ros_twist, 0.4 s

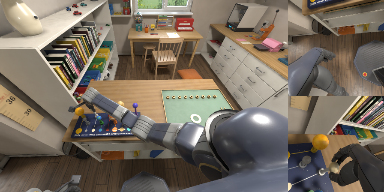R 636 89 128, 0 0 -100, 95 31 0, 24, tips 15 27 125, 24 68 126, 6 66 126, -9 40 59, -21 40 53. L 188 215 136, -52 -9 -85, -84 -14 53, 96, tips 15 12 123, 21 -106 124, 4 -106 125, -13 -107 122, -28 -104 102. Base. Head -26 48. Camera 104 -34 728, 60 -30 -74, -45 -90 0

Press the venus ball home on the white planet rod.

right_twist: {linear: {x: 0.000, y: 0.000, z: 0.000}, angular: {x: 0.00, y: 0.00, z: 0.00}}
right_gripper: {position: 0.041}
right_thumb: {thumb_x: 0.000, thumb_y: -0.029, thumb_z: 0.001}
right_index: {index_x: 0.001, index_y: 0.024, index_z: 0.000}
right_middle: {middle_x: 0.000, middle_y: 0.026, middle_z: 0.000}
right_ring: {ring_x: 0.000, ring_y: 0.000, ring_z: 0.005}
right_little: {little_x: -0.001, little_y: 0.000, little_z: 0.005}
left_twist: {linear: {x: 0.000, y: 0.000, z: 0.000}, angular: {x: 0.00, y: 0.00, z: 0.00}}
left_gripper: {position: 0.096}
left_thumb: {thumb_x: 0.000, thumb_y: 0.000, thumb_z: 0.000}
left_index: {index_x: 0.000, index_y: 0.000, index_z: 0.000}
left_middle: {middle_x: 0.000, middle_y: 0.000, middle_z: 0.000}
left_ring: {ring_x: 0.000, ring_y: 0.000, ring_z: 0.000}
left_little: {little_x: 0.000, little_y: 0.000, little_z: 0.000}
cmd_vel: {linear: {x: 0.000, y: 0.000}, angular: {z: 0.000}}
head: {pan: 0.00, tilt: 0.00}
